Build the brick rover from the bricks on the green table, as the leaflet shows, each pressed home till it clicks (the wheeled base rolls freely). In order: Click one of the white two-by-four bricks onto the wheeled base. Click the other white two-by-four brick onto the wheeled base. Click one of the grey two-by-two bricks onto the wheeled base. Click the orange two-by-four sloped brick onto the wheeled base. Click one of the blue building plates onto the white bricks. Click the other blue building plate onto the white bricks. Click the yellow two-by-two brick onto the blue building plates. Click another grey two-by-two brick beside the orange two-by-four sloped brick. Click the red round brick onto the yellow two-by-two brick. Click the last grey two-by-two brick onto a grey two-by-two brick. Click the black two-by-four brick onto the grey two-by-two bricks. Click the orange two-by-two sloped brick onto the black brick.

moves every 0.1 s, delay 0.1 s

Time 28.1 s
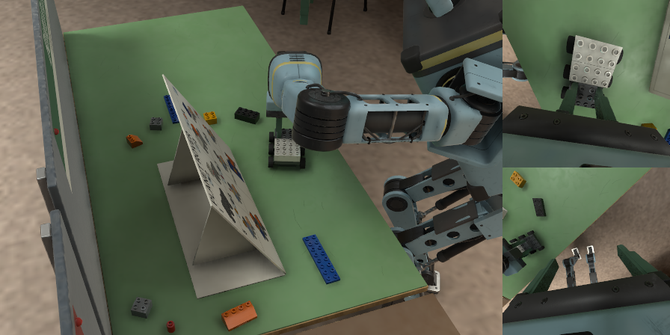C543 R536685591499600500520500598110e581647652 L522739525500600501400500505031e530664451

hold
hold
L500500500500500500511
hold
hold
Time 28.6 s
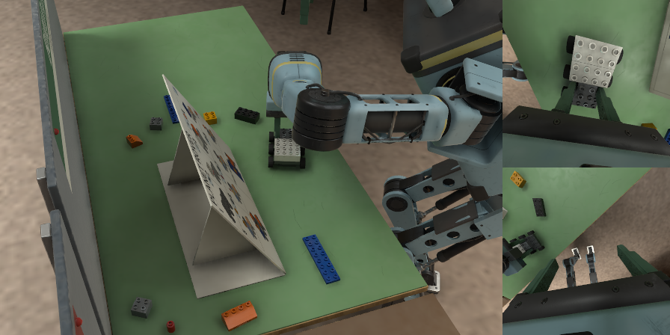C543 R536685591499600500520500598110e581647652 L522739525500600501400500505042e530664451

hold
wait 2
L500490500500499500500
L501477499499496500500
L505464493499485500500
L510457485498474499540e512474486
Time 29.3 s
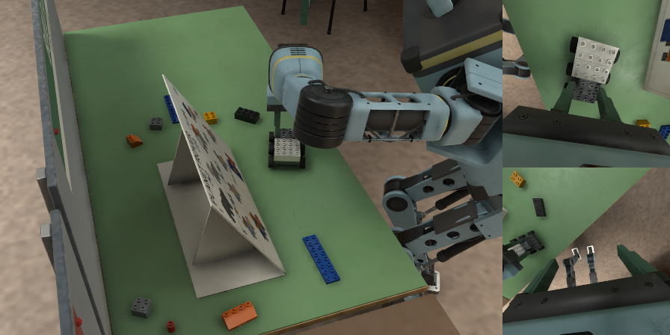C543 R536685591499600500520500598110e581647652 L523727523500600499401500489042e531660449

L518462473497469499540e517475476
L526474463497468499536e521482467
L530486457498467498500
L532493453498467498500e526505454
L530498452497467497500e527516453
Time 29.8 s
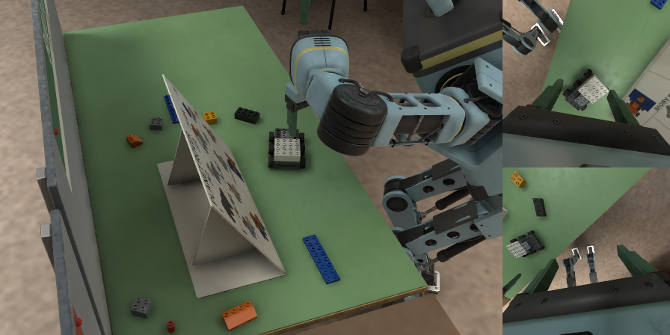C543 R536685591499600500520500598110e581647653 L536717504502600497421500438083e543653430

L527500450498467497500e533522451
L523501449498468497500e539527450
L520501447498467497500
L515501446498467497500
L510501446499468497500
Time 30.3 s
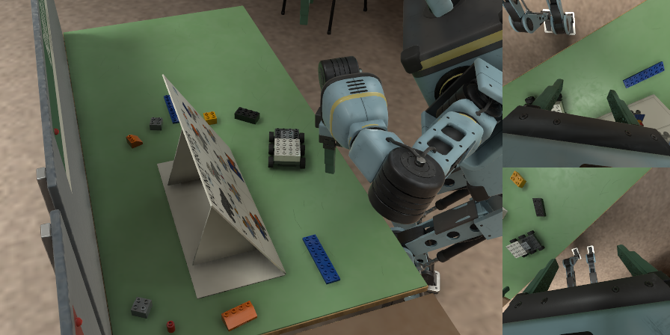C543 R536685591499600500520500598110e581647653 L547717475509600498472500404083e565667404

L505501444499467497500
L500501445500467497500
L492501445500467497500
L486502446500467497500
L480501448500467497500
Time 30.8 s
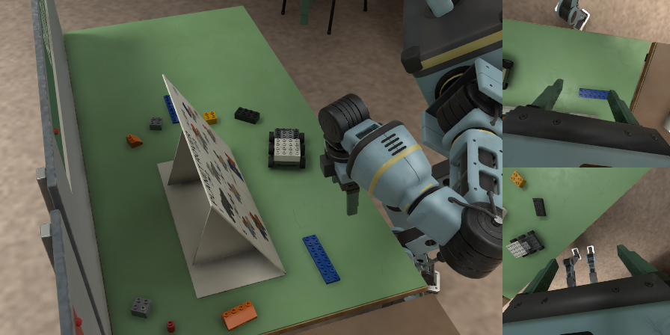C543 R536685591499600500520500598110e581647653 L546717446513599506534501406083e593682392

L475501449500467497500
L469501451501467498500
L465501455501467498500
L461501459501467498500
L457501460501467499500
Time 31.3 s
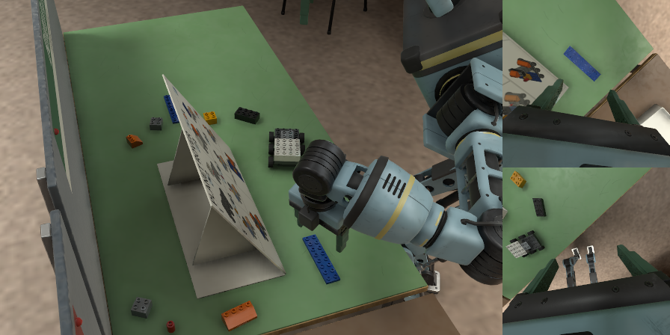C543 R536685591499600500520500598110e581647653 L529717421512598517583500444083e594682392

L454502463501468500500
L453504466501467499500
L451510468502466500500
L453517471502467501500
L459527475501468500500
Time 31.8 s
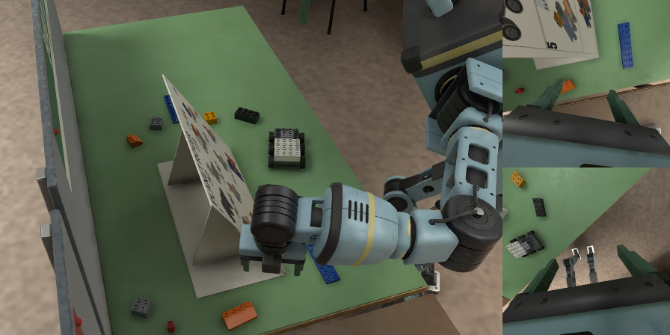C543 R536685591499600500520500598110e581647652 L502722403498597526600500509083e580677396

L467534479501470501500
L478536486501475501500
L488533492500480501500
L494526496500485501500
L498517498500490501500
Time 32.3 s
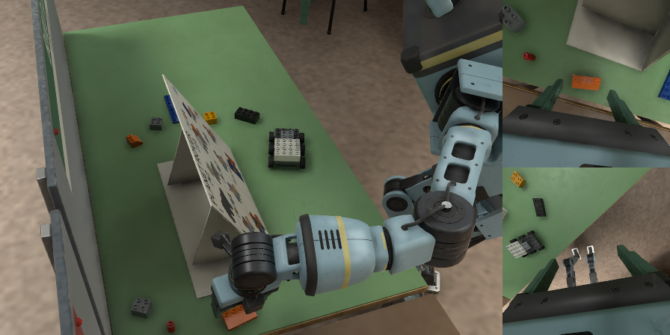C543 R536685591499600500520500598110e581647652 L493738398488596525590499544083e575679398

L499509499500495501500
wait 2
L500500500500500500500
hold
L500501502
L500503504
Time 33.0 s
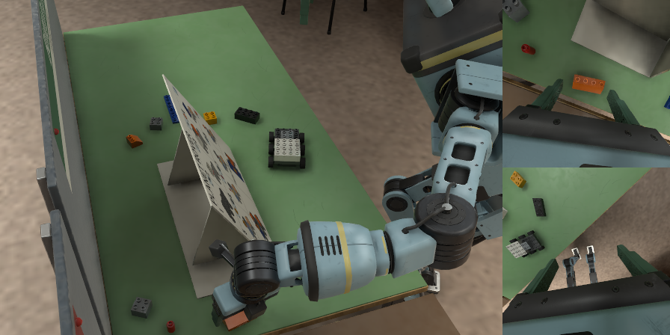C543 R536685591499600500520500598110e581647652 L493740398486596524587500548083e576680397

L501506505500499500500
L501508504
L501510502
L500511501
L500510501
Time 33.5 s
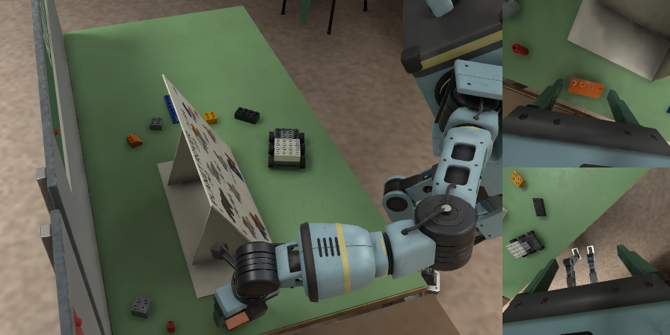C543 R536685591499600500520500598110e581647652 L494745400486596524587500549083e576680397

L500507500
hold
L500501500
L500501500500500500460
L500501500500500500460
L500500500500500500460
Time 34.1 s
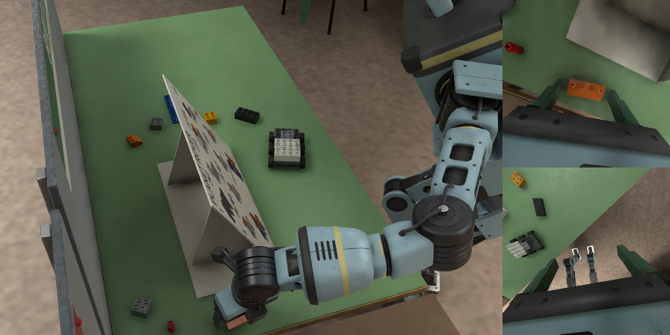C543 R536685591499600500520500598110e581647652 L493747400486596524587500549067e576681397

L500500500500500500460
L500500500500500500490
L500500500500500500490
L500500500500500500490
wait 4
L501490500500502500500
L502478501500507500500
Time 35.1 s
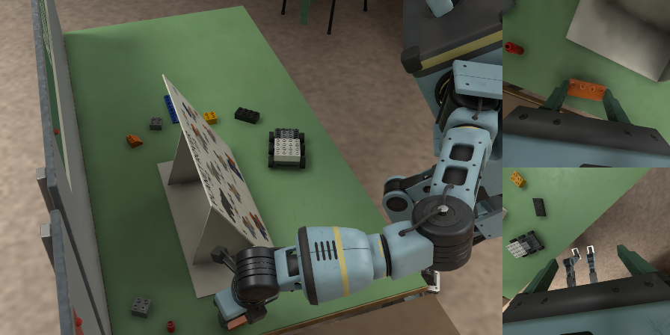C543 R536685591499600500520500598110e581647652 L494745400487596524588500548063e576681397

L507466504500516500500
L516459508500525500500
L528462513500531500500
L539471519500533499500
L545484524500532499500
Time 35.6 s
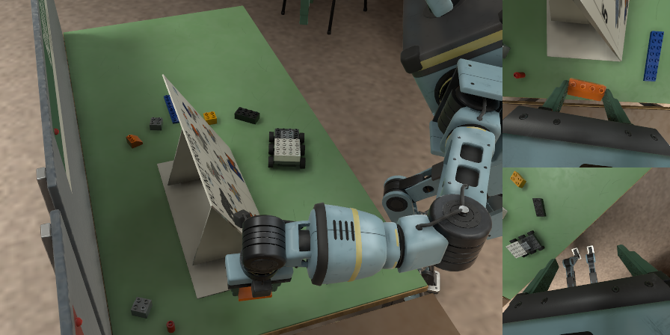C543 R536685591499600500520500598110e581647652 L505727405499596527600500504063e582679395

L547492529500532500500
Re500499500 L544496533500532499500e523507495
L541496538500533499500
L536496543501534499500
L533497545501533499500
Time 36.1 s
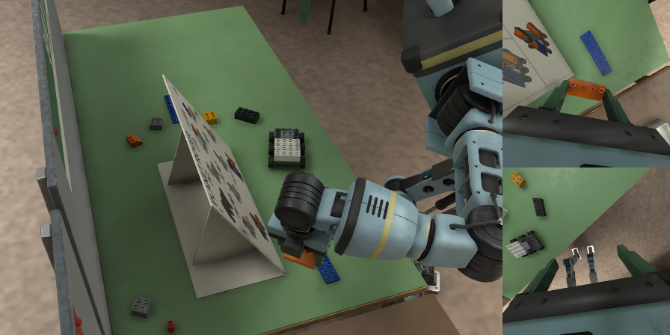C543 R536685591499600500520500598110e581646652 L528723423514596522584500446063e593681392

L528497547501532499500
L523497549500532499500
L517497551500532499500
L512497552501532499500
L508497552501532500500
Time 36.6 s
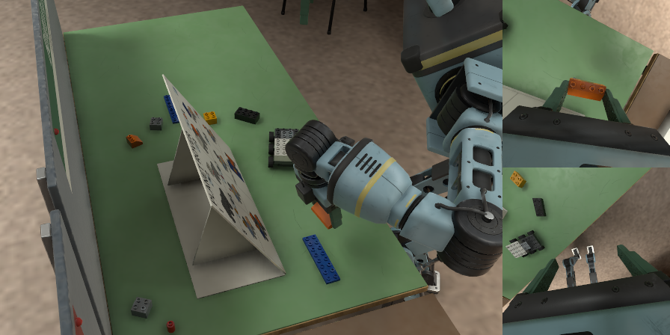C543 R536685591499600500520500598110e581646652 L540721452526596508532499405063e583678395

Re500500500 L505498552501533500500e452484520
L501498552500532499500
L498497551500531500500
L496497552501532500500
L493497551501532500500
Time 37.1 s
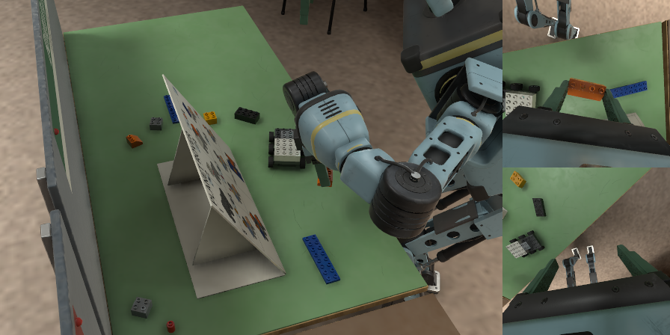C543 R536685591499600500520500598110e581646652 L539720478527596493477499403063e555669411

L490498551500532500500e453486550
L488498550500532500500e458487555
L486497550501532500500e465490554
L485498550501531501500
L483500550501532501500
